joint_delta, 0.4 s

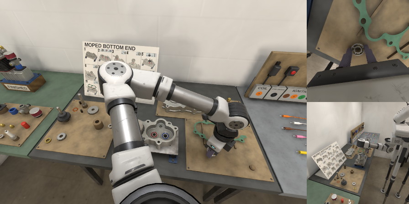R joints -31 103 97 132 85 76 32, 537 -199 843, -1 0 -100, 76 -65 -1, 38. Torso joints 595. Base. Camera 251 10 1389, 70 8 -71, 12 -99 0

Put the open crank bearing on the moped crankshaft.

R453544411506409540495462
